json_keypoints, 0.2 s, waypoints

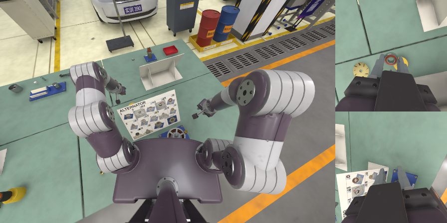R 349 -219 279, 36 -4 -93, -68 -70 -24, 35. L 549 362 200, 45 16 -88, 0 -98 -18, 38. Base. Head 0 62. Camera 7 1 904, 47 0 -88, 0 -100 0
{"right": {"points": [305.4, -214.1, 390.3, 367.7, -199.3, 285.1, 330.1, -237.9, 272.0]}, "left": {"points": [495.0, 343.4, 306.0, 548.7, 333.7, 195.2, 548.6, 391.1, 205.5]}, "base": [0.0, 0.0, 0.000], "head": [0.001, 1.081]}

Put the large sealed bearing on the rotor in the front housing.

{"right": {"points": [304.6, -214.3, 390.3, 367.1, -199.3, 285.3, 329.5, -237.9, 272.1]}, "left": {"points": [481.0, 258.9, 377.0, 532.3, 249.5, 266.3, 535.6, 297.0, 274.3]}, "base": [0.9, 0.4, 0.000], "head": [-0.014, 1.082]}
